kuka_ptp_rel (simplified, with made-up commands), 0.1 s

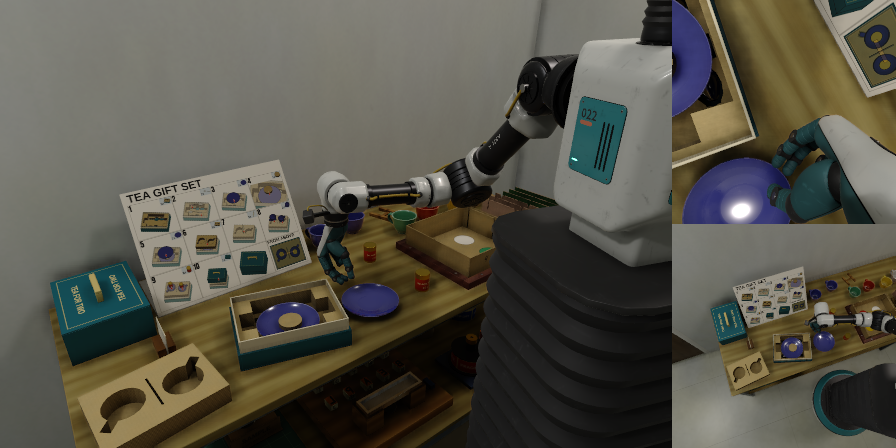R joints 0 40 97 41 -95 55, 335 -416 58, -39 48 -79, 50 -61 -62, 16, tips 15 31 124, 24 62 125, 6 62 125, -10 40 66, -22 39 60. Torso joints 437. Base. Camera 578 535 673, -20 -88 -43, -97 24 -3

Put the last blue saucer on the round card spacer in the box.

PTP_REL {A1 0.04, A2 -1.11, A3 -1.19, A4 -1.17, A5 0.77, A6 -0.87}
GRIP(15.8)
